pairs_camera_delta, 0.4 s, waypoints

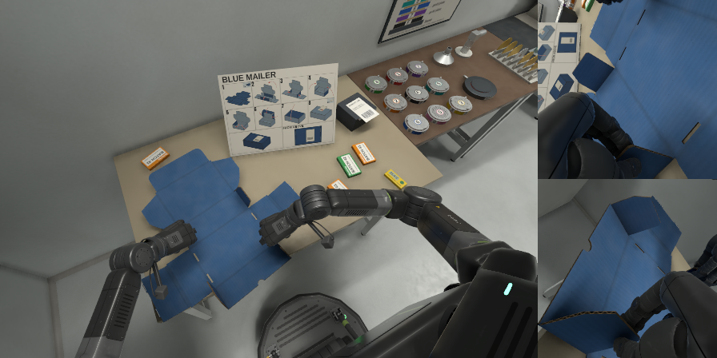R 12 185 848, -12 34 93, -86 44 -27, 0, tips 15 40 123, 21 50 125, 7 54 125, -12 47 122, -27 49 110. L -256 187 841, -21 19 96, -86 44 -28, 0, tips 14 -40 124, 18 -52 124, 4 -51 125, -12 -50 122, -28 -49 109. Base. Camera 885, 1 -51 -86

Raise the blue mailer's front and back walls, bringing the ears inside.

R: position x=-12 y=-9 z=+18 rotation rx=-14.2 ry=+7.2 rz=-4.1 thumb thumb_x=+5 thumb_y=+27 thumb_z=-13 index index_x=-2 index_y=-16 index_z=-9 middle middle_x=-3 middle_y=-16 middle_z=-8 ring ring_x=+0 ring_y=+1 ring_z=+0 little little_x=+0 little_y=+0 little_z=+0 | L: position x=+12 y=+19 z=+0 rotation rx=+16.2 ry=-7.8 rz=+5.2 thumb thumb_x=+5 thumb_y=-31 thumb_z=-16 index index_x=+2 index_y=+16 index_z=-8 middle middle_x=+1 middle_y=+9 middle_z=-5 ring ring_x=+1 ring_y=+6 ring_z=-3 little little_x=+0 little_y=+1 little_z=-1 | base forward=+0 left=+0 turn_left=+0.0
